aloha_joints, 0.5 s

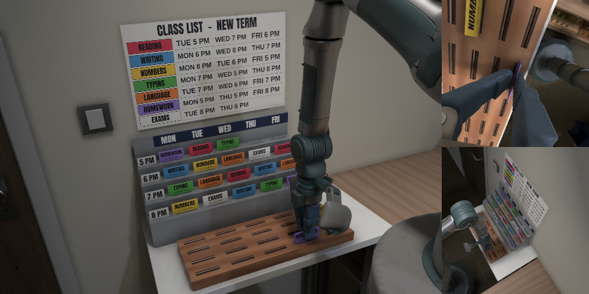R joints 12 55 119 -2 7 -91, 457 -95 24, -1 0 -100, -99 17 1, 8. Torso joints 383. Camera -75 431 591, 81 -43 -39, -49 -87 -7
[0.216, 0.957, 2.070, -0.037, 0.122, -1.584, 0.09, 0.383]

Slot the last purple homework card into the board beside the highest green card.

[0.217, 0.948, 2.073, -0.033, 0.129, -1.589, 0.00, 0.383]
